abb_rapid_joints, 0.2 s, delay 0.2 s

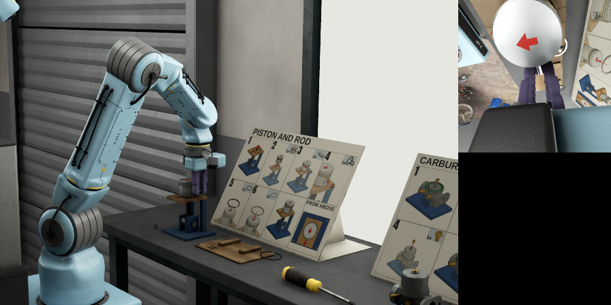R joints 69 23 83 122 -46 68 -78, 419 -9 131, 0 0 -100, 100 -2 0, 12. Torso joints 441. Camera -719 -1497 563, 63 76 -18, 77 -64 1
MoveAbsJ [68.8,22.7,83.5,122.1,-45.9,68.4,-78.2], vmax, fine, tool0;
g_MoveTo 11.6;
Set_torso [441.3];

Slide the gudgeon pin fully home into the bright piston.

MoveAbsJ [66.5,22.4,83.0,122.1,-45.4,68.1,-76.5], vmax, fine, tool0;
g_MoveTo 0.2;
